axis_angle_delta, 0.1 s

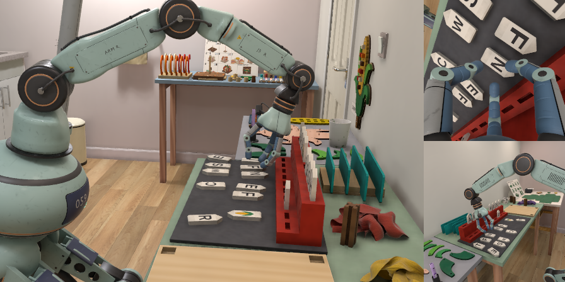R 502 135 798, -37 -5 -93, 92 12 -37, 39, tips 0 -27 146, 24 14 147, -23 14 147. Base. Camera 527 -1133 1204, -12 95 -27, 99 13 2

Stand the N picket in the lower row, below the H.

position: 0.0 0.0 -1.0; rotation: -0.41 -0.91 0.00 0.5; gripper: 3.9; index: 0.1 0.1 0.0; middle: 0.0 0.0 0.0
